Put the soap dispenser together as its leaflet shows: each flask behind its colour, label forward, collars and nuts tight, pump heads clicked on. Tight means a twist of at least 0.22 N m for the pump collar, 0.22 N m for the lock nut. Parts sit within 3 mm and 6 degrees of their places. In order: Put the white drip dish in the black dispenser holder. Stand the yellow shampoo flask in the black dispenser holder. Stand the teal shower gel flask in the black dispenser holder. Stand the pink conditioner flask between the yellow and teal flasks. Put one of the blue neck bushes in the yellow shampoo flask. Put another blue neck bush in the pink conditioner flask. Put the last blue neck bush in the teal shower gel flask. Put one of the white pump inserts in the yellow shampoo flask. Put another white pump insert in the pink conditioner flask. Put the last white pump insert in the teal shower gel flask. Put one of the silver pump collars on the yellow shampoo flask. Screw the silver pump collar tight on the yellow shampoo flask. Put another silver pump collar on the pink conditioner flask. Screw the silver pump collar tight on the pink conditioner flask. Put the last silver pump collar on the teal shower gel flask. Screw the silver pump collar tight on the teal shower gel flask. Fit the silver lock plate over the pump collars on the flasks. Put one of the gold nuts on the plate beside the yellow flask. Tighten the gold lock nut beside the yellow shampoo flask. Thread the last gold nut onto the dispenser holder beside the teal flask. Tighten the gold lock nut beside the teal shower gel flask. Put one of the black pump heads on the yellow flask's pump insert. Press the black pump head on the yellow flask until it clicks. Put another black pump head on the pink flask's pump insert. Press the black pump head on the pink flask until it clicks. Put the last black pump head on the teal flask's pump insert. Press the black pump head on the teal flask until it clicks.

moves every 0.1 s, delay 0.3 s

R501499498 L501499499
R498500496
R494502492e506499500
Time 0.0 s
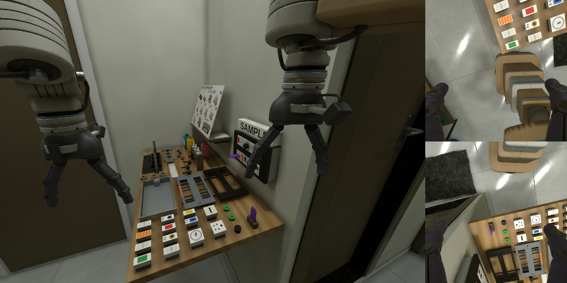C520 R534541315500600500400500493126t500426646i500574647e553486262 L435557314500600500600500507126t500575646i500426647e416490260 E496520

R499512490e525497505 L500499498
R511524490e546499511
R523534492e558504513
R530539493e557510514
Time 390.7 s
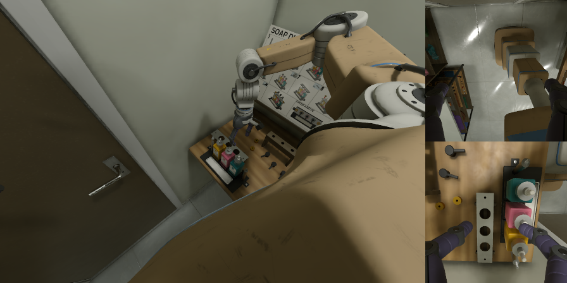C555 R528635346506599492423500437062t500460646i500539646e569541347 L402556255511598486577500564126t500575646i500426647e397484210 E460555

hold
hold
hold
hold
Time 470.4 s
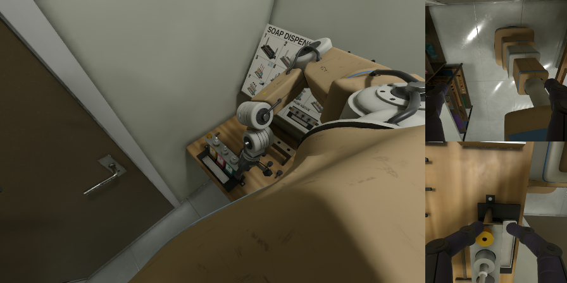C555 R531648312500600500423500436026t500479646i500522647e564554346 L403556254512598486577500564126t500575646i500426647e398484208 E460555

R504499515
R497498512t500497501
R492498513
R490499514i500493499
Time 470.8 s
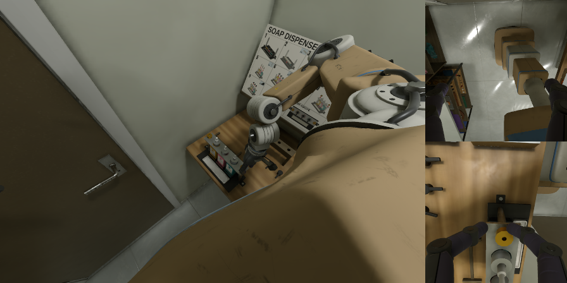C555 R536649319500600499423499436030t500479645i500526647e575551344 L403556254512598486577500564126t500575646i500426647e399484209 E460555

R491500513t500499500i500487497
R492499511i500484497
R492499508i500483496
R488499493i500488497
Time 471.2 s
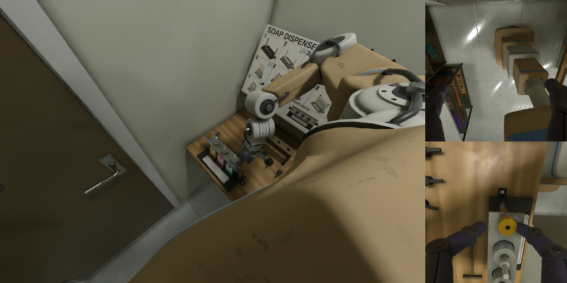C555 R533649323500600499423499436038t500478646i500532648e574551345 L403557255512598486577500564126t500575646i500426647e399484210 E460555

R485498480i500498500
R489498478i500504501
R496498482i500506502
R503499486t500501500i500505501e492500501
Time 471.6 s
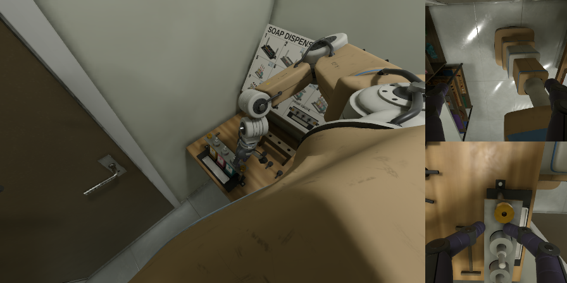C555 R527649322500600500423500436022t500477646i500515645e567552346 L403556254511598486577500564126t500575646i500426647e399484208 E460555

R507499484t500505499e495501500
R508499484t500509498
R508499485t500512498
R507498486t500514497
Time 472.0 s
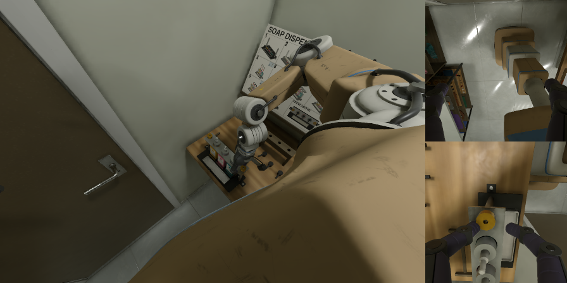C555 R528649316500600501423500436036t500469647i500521646e564553346 L403557254512598486577500564126t500575646i500426647e399484207 E460555

R508498489t500513497
R512499504t500510497
R516499517t500499500
R512499519t500495501
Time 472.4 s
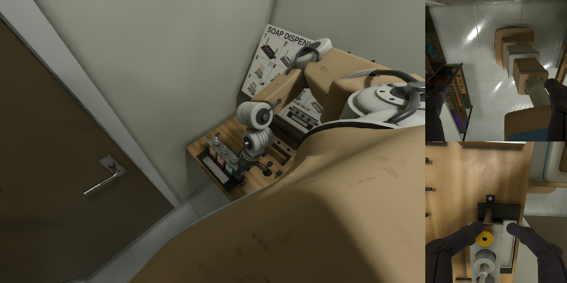C555 R531649312500600500423500436025t500481645i500522646e565555346 L403557254512598486577500564126t500575646i500426647e399484209 E460555

R504499515t500494502
R497499512
R493498513
R490499514i500492499
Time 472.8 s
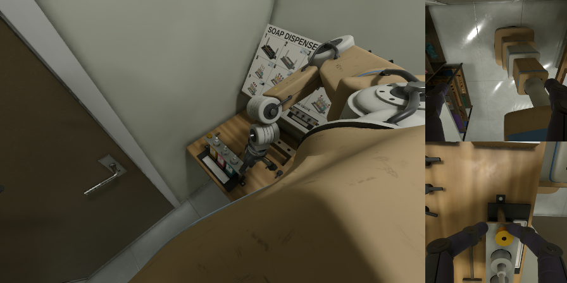C555 R536649318500600500423500436028t500480645i500524647e574552344 L403557254512598486577500564126t500575646i500426647e399484209 E460555

R491500513i500487498
R492499511i500483497
R492499508i500483497
R488498493i500488497
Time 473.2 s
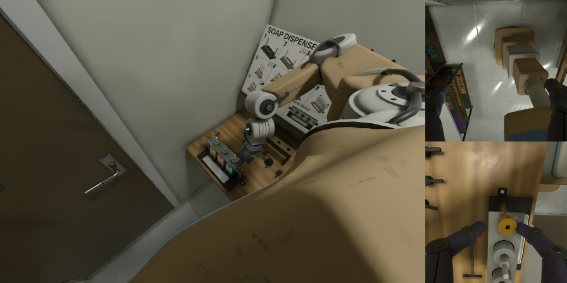C555 R533649323500600500424499436039t500478646i500533648e575551345 L403557255512598486577500564126t500575646i500426647e399484210 E460555

R485498480i500499500
R490498479i500505501
R496499482e485502503
R502499485i500505501
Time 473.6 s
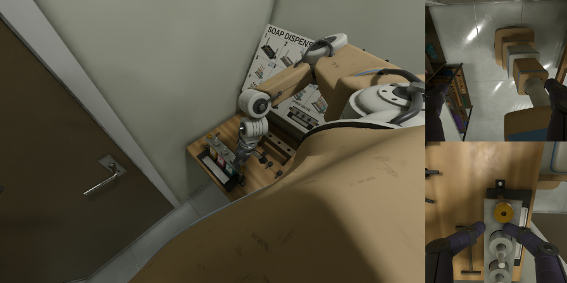C555 R528649323500600500423500436021t500478646i500515645e570551345 L403556254511598486577500564126t500575646i500426647e399484208 E460555

R506499484
R509499484t500509498
R509498484t500512497
R508498486t500514497
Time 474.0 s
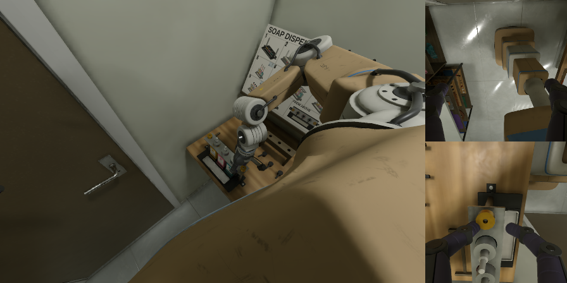C555 R528649316500600501423500436036t500469648i500521647e564553345 L403557254512598486577500564126t500575646i500426647e399484207 E460555

R508499490t500513497
R512499504t500509498
R516499516t500499500
R511499518t500495501
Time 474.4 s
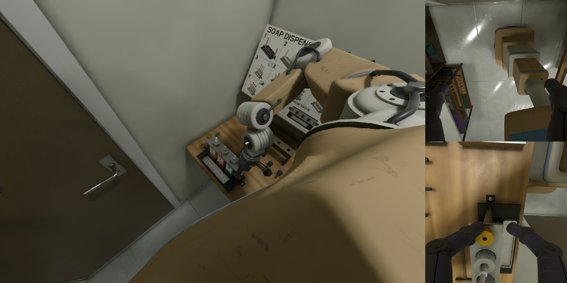C555 R531649312500600500423500436025t500481645i500522647e565555346 L403557254512598486577500564126t500575646i500426647e399484209 E460555

R504499515
R497498512
R493498513i500496499
R490499514i500492498
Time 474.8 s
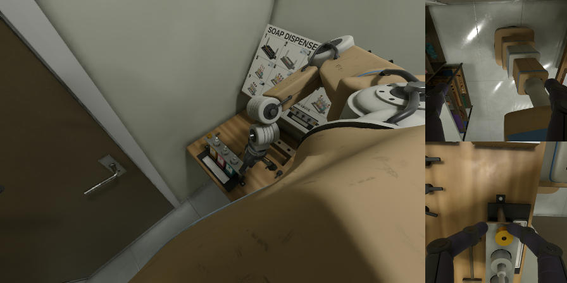C555 R536649318500600499423499436030t500479645i500526647e575552344 L403557254512598486577500564126t500575646i500426647e398484209 E460555

R491500513i500486497
R492499511i500483497
R492499508i500483497
R488499494i500488497
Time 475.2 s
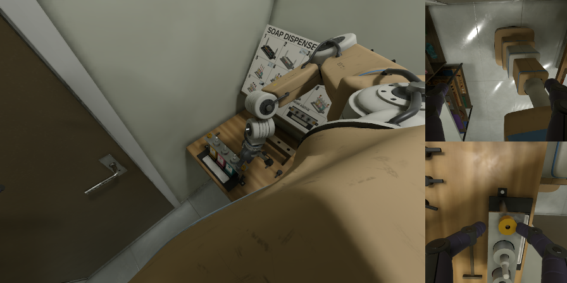C555 R533649323500600500424499436038t500478646i500533648e575551345 L403557255512598486577500564126t500575646i500426647e399484210 E460555

R485498480i500499500
R489498478i500505501
R496498482
R503499485
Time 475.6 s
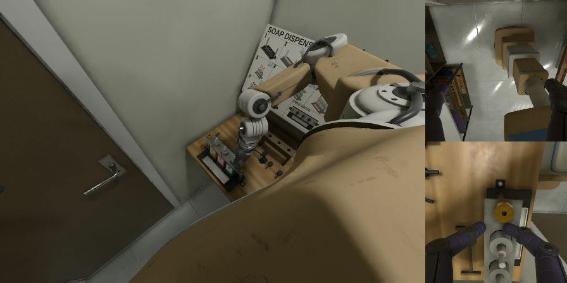C555 R528649323500600500423500436021t500478646i500515645e570551345 L403556254511598486577500564126t500575646i500426647e399484208 E460555

R507499484
R508499484t500508499
R508499484t500511498e499500500
R508498486t500514498
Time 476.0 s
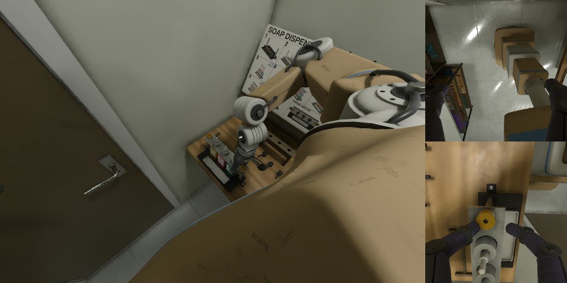C555 R527649317500600501423500436034t500470647i500521646e565554345 L403557254512598486577500564126t500575646i500426647e399484208 E460555

R508498490t500513497
R512499504t500509498
R516500517t500499500
R512499519t500495501
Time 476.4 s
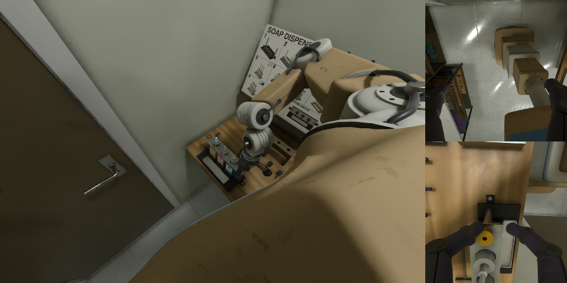C555 R531649312500600500423500436024t500481646i500521646e565555346 L403557254512598486577500564126t500575646i500426647e399484209 E460555

R504498515
R497498512
R492499513
R489499514t500499500i500493499
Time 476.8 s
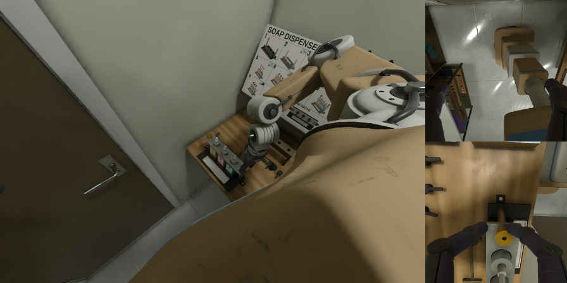C555 R536649318500600499423500436028t500480646i500524647e574552344 L403557254512598486577500564126t500575646i500426647e399484209 E460555

R490499514i500487498
R492499512i500484497
R494499509i500484497
R496499503i500489497
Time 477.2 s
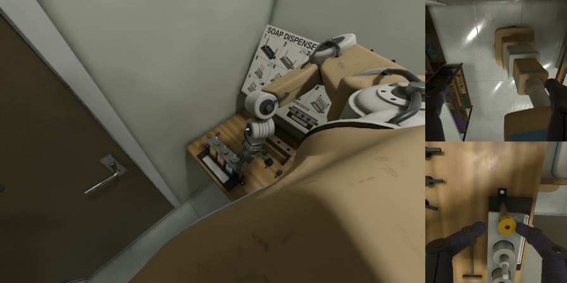C555 R532649324500600500424499436037t500478646i500531648e574551345 L403557255512598486577500564126t500575646i500426647e399484210 E460555

R498498499i500499500
Ri500504501
Ri500506501
Ri500505501
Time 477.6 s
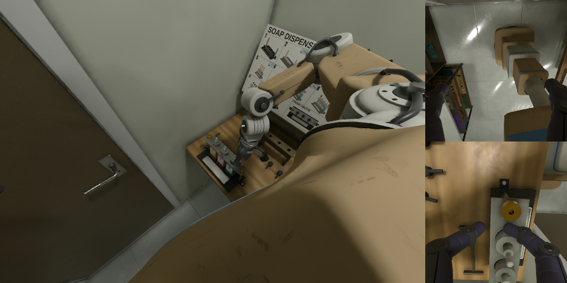C555 R530649326500600500423500436022t500477646i500516645e572551345 L403557254511598486577500564126t500575646i500426647e399484208 E460555

hold
R496499493
R489499483
R488498478
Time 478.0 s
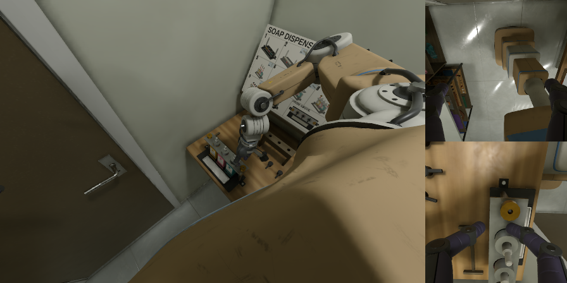C555 R530649326500600500423500436027t500477646i500521646e572551345 L403557254512598486577500564126t500575646i500426647e399484209 E460555

R493498480
R500499483
R505499485
R508499484t500507499
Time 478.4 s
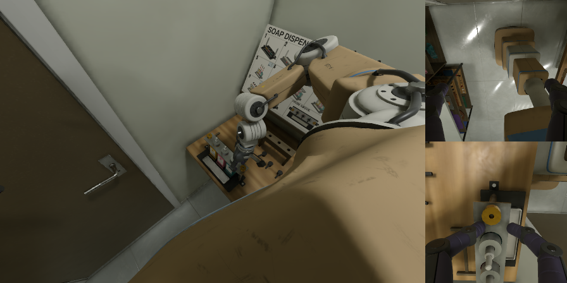C555 R526649319500600501423500436031t500475646i500522646e565553346 L403557254512598486577500564126t500575646i500426647e399484209 E460555

R509499484t500510498
R508499485t500513498
R508498487t500514497e503500499
R510498497t500512497e512496498
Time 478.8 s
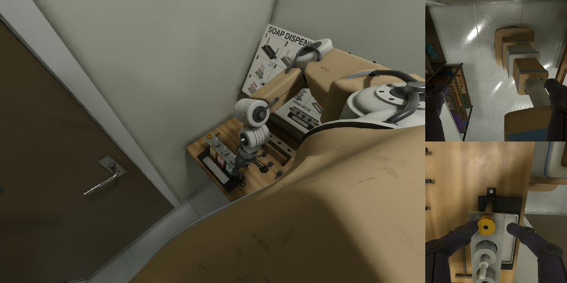C555 R529649315500600501423500436037t500468648i500522646e564554345 L403557254511598486577500564126t500575646i500426647e399484207 E460555

R515499511t500503499e526491495
R514500519t500496501
R507499517
R500498513t500496501
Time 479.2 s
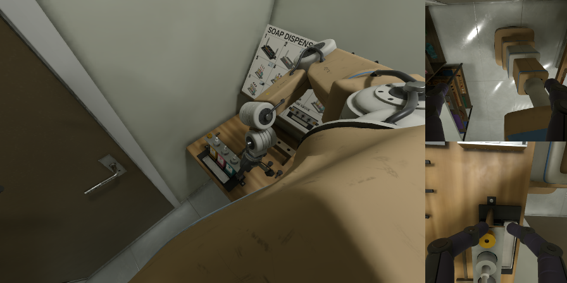C555 R533649313500600500423500436023t500483645i500522646e567555346 L403557254512598486577500564126t500575646i500426647e399484209 E460555

R495498512
R491499513i500494499
R491499513t500499500i500488498
R492499512i500485497
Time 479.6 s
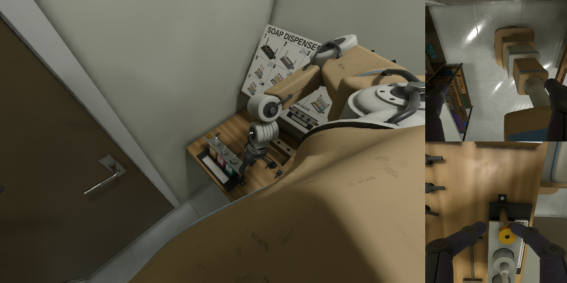C555 R535649320500600499424499435037t500478646i500531648e575551345 L403557254512598486577500564126t500575646i500426647e398484210 E460555

R493499510i500483496
R491499501i500485496
R486499486i500492498
R486498478i500502501
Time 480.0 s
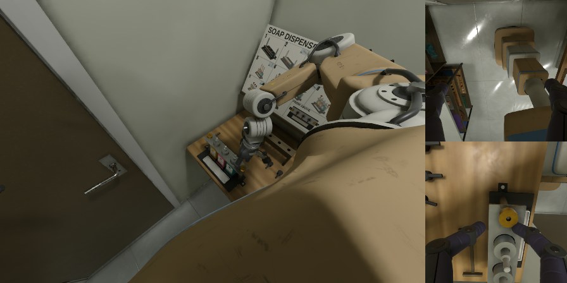C555 R532649324500600500423500436031t500477646i500525647e574551344 L403557254512598486577500564126t500575646i500426647e399484209 E460555

R493498480i500506502
R500499484
R505499485
R507499485t500507499
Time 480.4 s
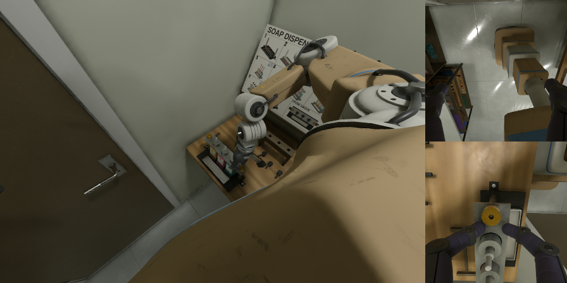C555 R526649319500600501423500436027t500474646i500518646e565553346 L403557254512598486577500564126t500575646i500426647e399484209 E460555

R508499484t500510498
R508499485t500513497
R508498487t500514497
R510498497t500512497
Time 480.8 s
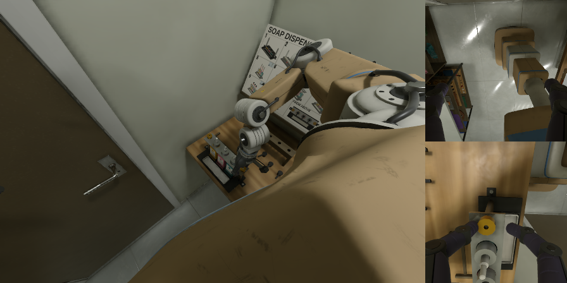C555 R529649315500600501423500436036t500469647i500521646e564554345 L403557254511598486577500564126t500575646i500426647e399484207 E460555

R515499511t500503500
R514499519t500497501
R507499517t500495501
R500499513t500495501
